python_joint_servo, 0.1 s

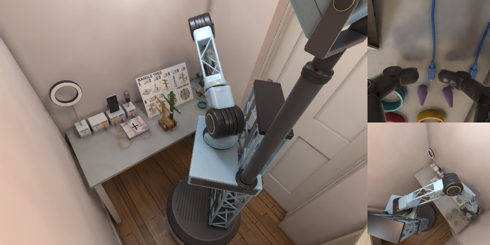R joints 65 60 -23 95 34 34 25, 157 -687 831, -3 2 -100, -66 -75 1, 29, tips 0 -27 158, 30 125 157, 0 25 160, -30 122 159. Torso joints 618. Camera 182 620 1902, 6 -66 -74, -98 -16 7
arm.servo_j([1.131, 1.046, -0.401, 1.651, 0.592, 0.587, 0.430])
arm.gripper.move(0.029)
arm.move_thumb(0.000, -0.027, 0.158)
arm.move_index(0.030, 0.125, 0.157)
arm.move_middle(0.000, 0.025, 0.160)
arm.move_ring(-0.030, 0.122, 0.159)
torso.move(0.618)

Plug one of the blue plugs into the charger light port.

arm.servo_j([1.156, 1.075, -0.376, 1.640, 0.598, 0.551, 0.397])
arm.gripper.move(0.028)
arm.move_index(0.030, 0.124, 0.157)
arm.move_ring(-0.030, 0.124, 0.157)
